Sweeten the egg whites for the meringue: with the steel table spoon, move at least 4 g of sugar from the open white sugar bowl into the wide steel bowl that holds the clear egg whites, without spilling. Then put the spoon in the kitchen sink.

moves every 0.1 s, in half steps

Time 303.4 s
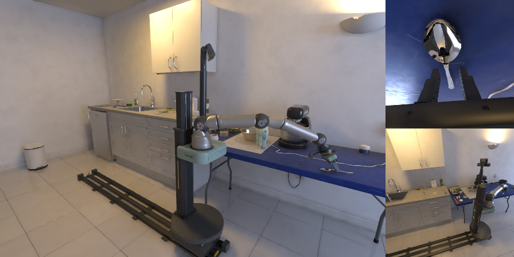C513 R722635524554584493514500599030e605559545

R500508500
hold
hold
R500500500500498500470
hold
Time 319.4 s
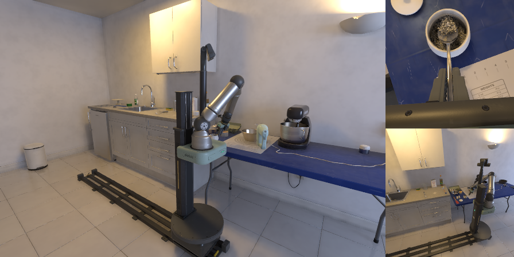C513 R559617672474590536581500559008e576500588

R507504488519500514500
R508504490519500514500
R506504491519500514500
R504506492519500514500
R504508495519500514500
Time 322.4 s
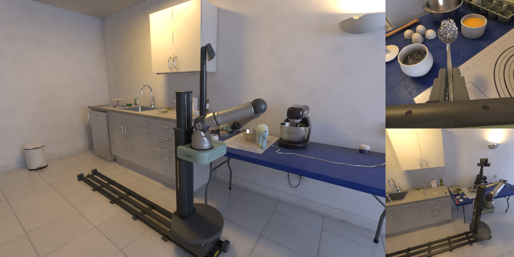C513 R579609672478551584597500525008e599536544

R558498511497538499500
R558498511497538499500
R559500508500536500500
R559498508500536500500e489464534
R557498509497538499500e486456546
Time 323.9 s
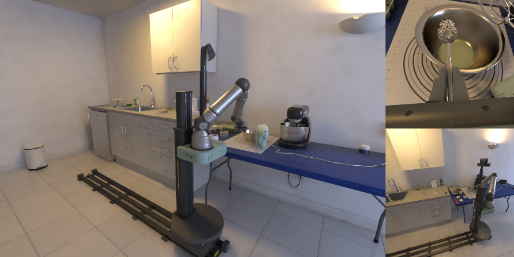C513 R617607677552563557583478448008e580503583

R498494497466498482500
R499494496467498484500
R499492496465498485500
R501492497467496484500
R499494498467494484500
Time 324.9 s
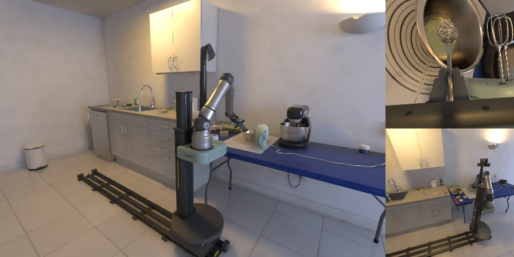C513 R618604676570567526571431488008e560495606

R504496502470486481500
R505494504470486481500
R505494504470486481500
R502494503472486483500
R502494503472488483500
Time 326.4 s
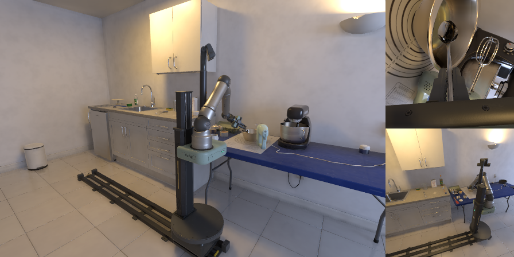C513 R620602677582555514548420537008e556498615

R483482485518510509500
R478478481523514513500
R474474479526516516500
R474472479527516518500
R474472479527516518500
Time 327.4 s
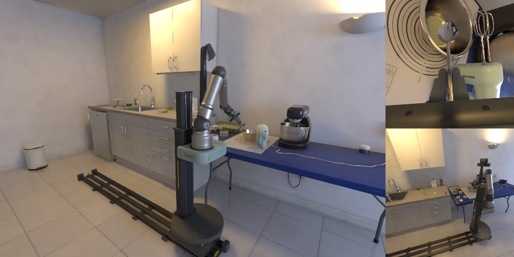C513 R605588670569569522572434482008e543483597

R455470530526520516500
R453470537526520514500
R454470539526522514500
R453470542525520515500
R452470540526520516500
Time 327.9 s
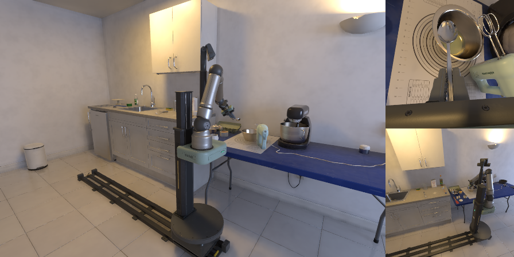C513 R592579680563573526574452453008e538481595

R452470540527520515500
R454470539526520514500
R453468542525522515500
R453468542525522515500
R452470540526520514500
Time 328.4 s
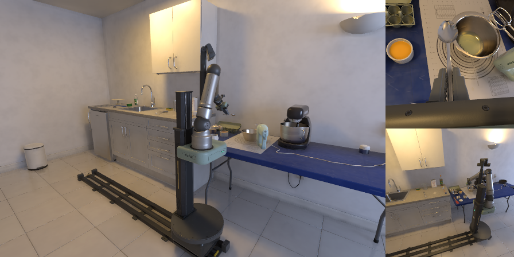C513 R579571691558575532567478429008e534480595

R454470539526520514500
R459472535523518513500e507502503
R469478529518514509500e513504501
R481486518513510508500e508502502
R488492511
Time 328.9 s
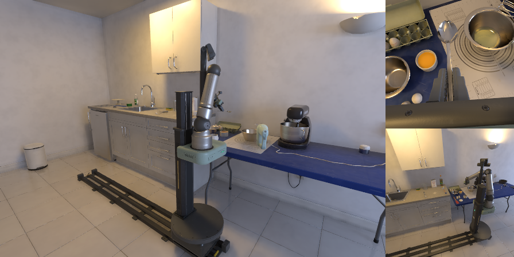C513 R569564699555574537557499418009e535481596

hold
hold
hold
Re509502499
hold
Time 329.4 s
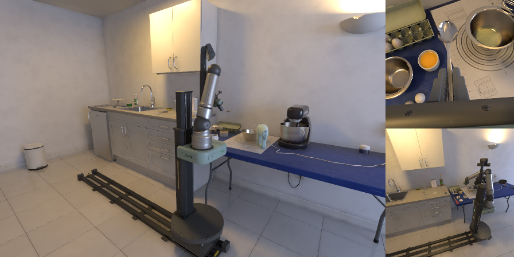C513 R568564700555574538557500417009e536481596

hold
hold
hold
hold
B498500500
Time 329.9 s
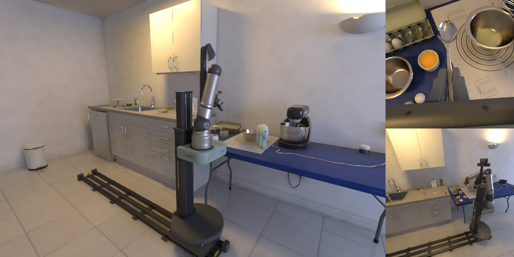C513 R568564700555574538557500417009e536481596

B495500500
B492500500
B489500500
B485499500
B481499500
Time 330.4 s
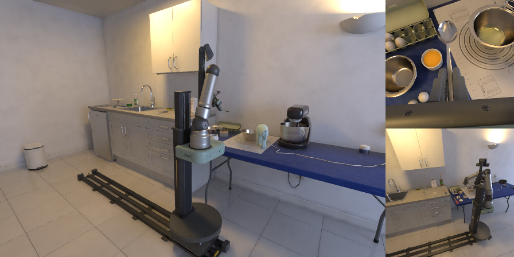C513 R565564703555575538556500417009e532481599

B478499500
B475499500
B471499500
B468498499
B465498499
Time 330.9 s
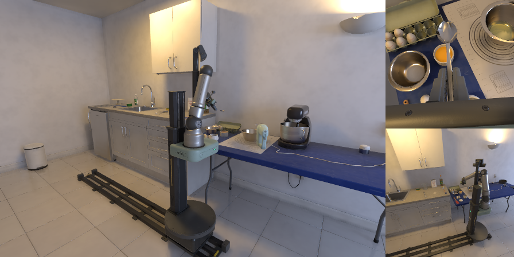C513 R553564712555575538556500417009e521481608

B462499500
B458498500
B456497500
B453498500
B450498500
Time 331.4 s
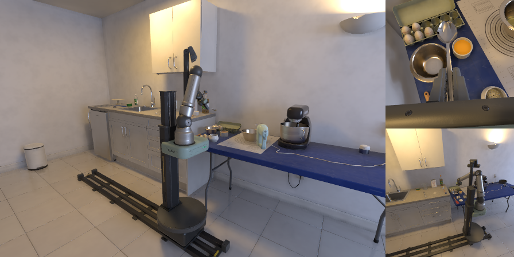C513 R535564726555574538556500417009e502481622

B447497499
B445497499
B443498500
B441497500
B438496499
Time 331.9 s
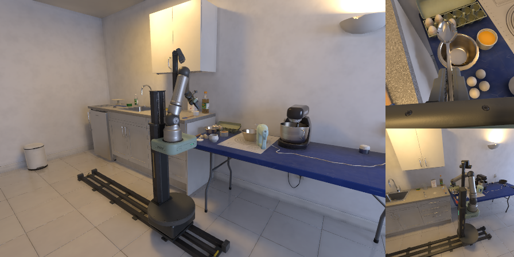C513 R511564745555575537556500417009e478481641

B436497499
B434497500
B433497500
B432497500
B430496499
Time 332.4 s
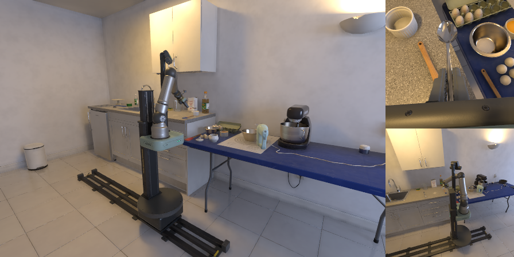C513 R482564767555575537556500417009e450481664

B429496499
B427496500
B427496500
B426497499
B425496499
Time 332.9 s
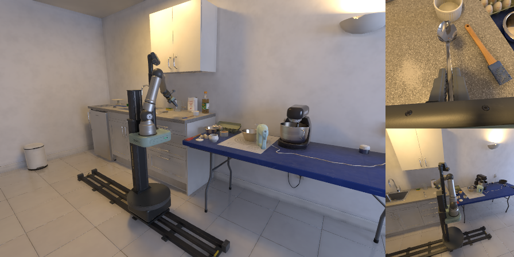C513 R451564792555574537556500417009e418481689

B425495500
B424496500
B425496499
B425496499
B425496500
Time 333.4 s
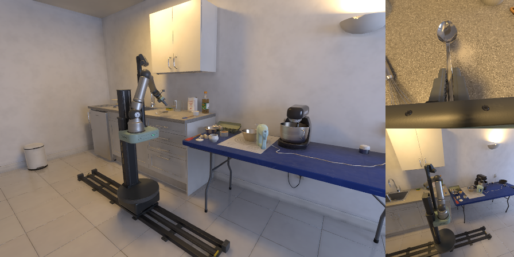C513 R418564817556574537556500417009e385481714

B425496500
B426496499
B427496499
B427496500
B428496500
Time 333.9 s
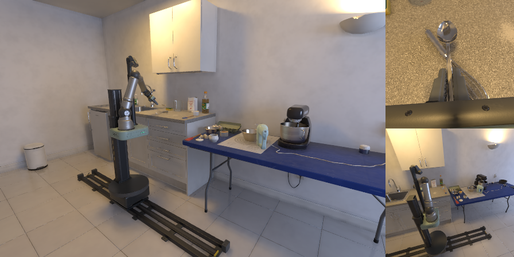C513 R387564843555575537556500417009e353481739

B430496499
B432496499
B433496500
B435496500
B436496500
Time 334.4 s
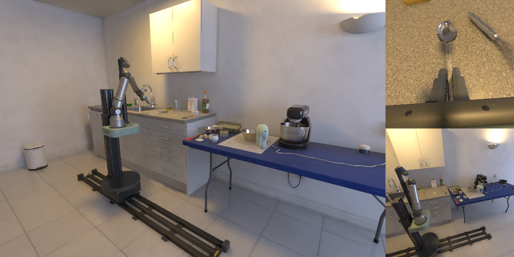C513 R357564866556574537555500417009e323481763

B438496499
B441497499
B443497500
B446496500
B447497500
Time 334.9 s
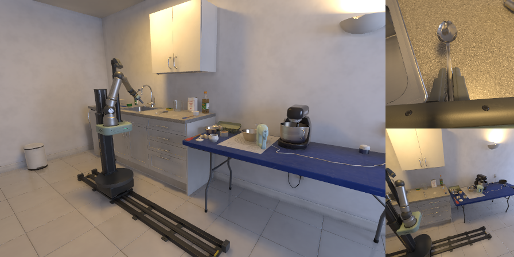C513 R332564886556574537555500417009e298481783

B450498500
B453497499
B456497499
B459497500
B462497500
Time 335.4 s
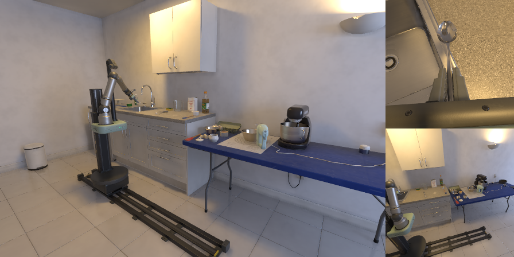C513 R312564901556575537555500417009e278481798

B465498500
B468499500
B472498500
B475498500
B478499500
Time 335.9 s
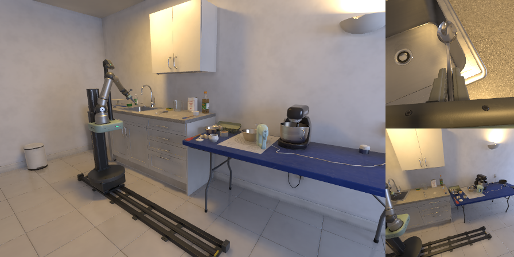C513 R298564912556574537555500417009e265481809

B481499499
B485499499
B489499500
B493500500
B496500500
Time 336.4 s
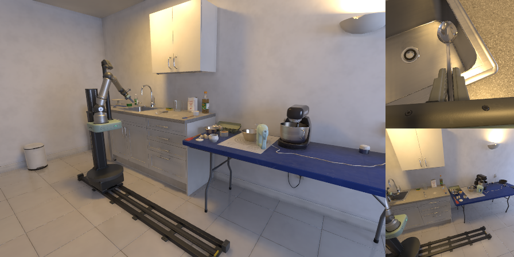C513 R293564916556574537555500417009e259481813

hold
hold
hold
hold
hold
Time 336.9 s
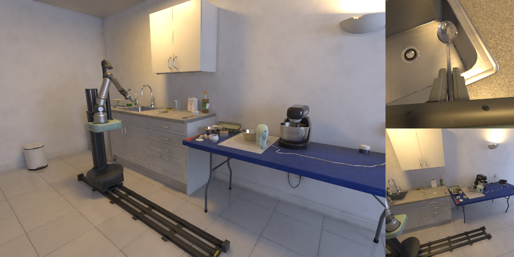C513 R293564917556574537555500417009e258481814

hold
R506508513498500501500
R513516530498500504500
R523526552496500508500
R531534566495498511500
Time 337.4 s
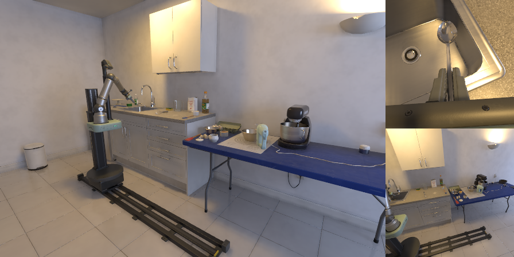C513 R295567923553577535555500416009e265485820

R536542577493498512500
R537542579493498512500
R537542579492498510500
R539548578492500510500
R538556573494500509500
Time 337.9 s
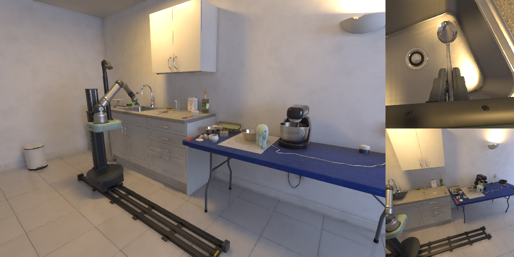C513 R305579944544585529556499417009e280504840

R540562565497498507500
R540570555498498504500
R539578546
R537584540
R534584532
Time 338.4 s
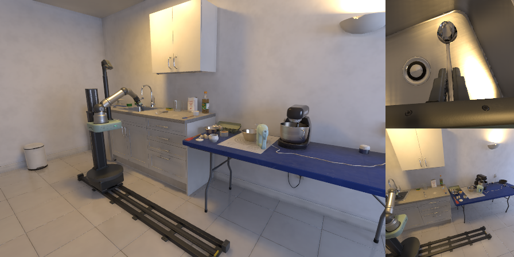C513 R316600959540588527556499417009e285526856

R523584523503500501500
R512580514
R506566505
R501554502
R500544500
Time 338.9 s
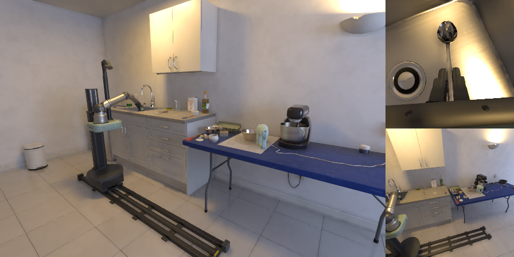C513 R319620962540588528556500417009e287539861

R500536500
R500532500
R498532501
R500532500
R499534498
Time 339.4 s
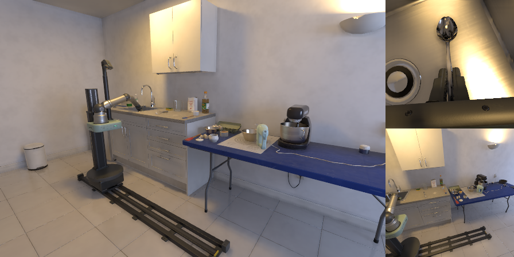C513 R319629962540587528557500418009e287544863

R499534498
R500530500
R502518499
hold
hold
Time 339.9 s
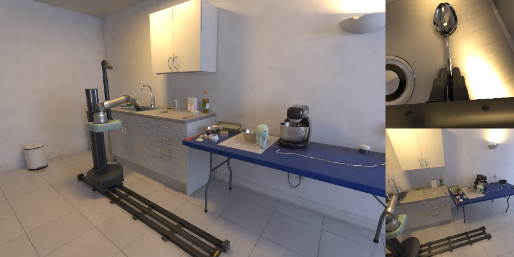C513 R319635962540587528557500418008e287547864

hold
R500500500500500500524
hold
hold
hold
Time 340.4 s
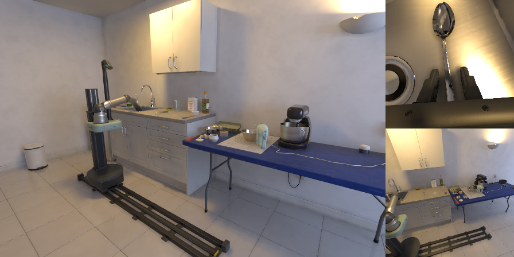C513 R319635962540587528556500417032e287547864

R500490500
R500474500
R498450501
R497428499
R491410494e491442487
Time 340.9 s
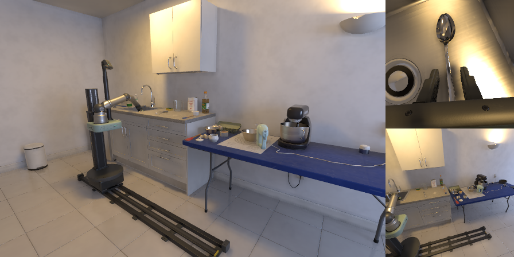C513 R319625962540587528556500417032e287541862

R485404486497500499500
R476404480
R474404476
R472406473502502499500
R470408470
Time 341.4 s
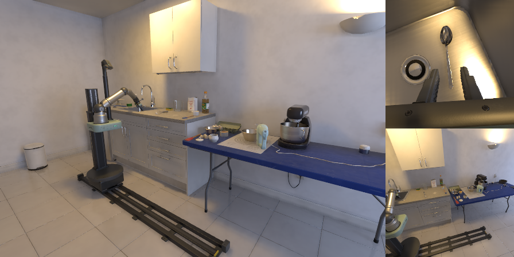C513 R313598957541587527556500417032e284522854

R465414466502500496500
R458420461504500492500
R452428455507500488500
R450436452508500487500
R456448457507500488500
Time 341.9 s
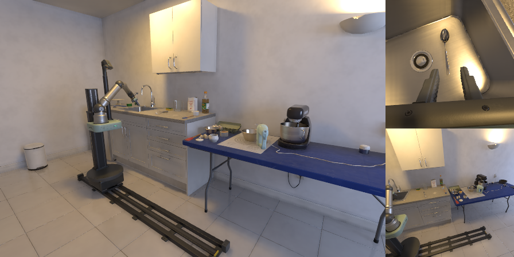C513 R301577945548582532556500417032e276502840

R469464468504500492500
R483480482502500496500
R493492493502500499500
hold
hold
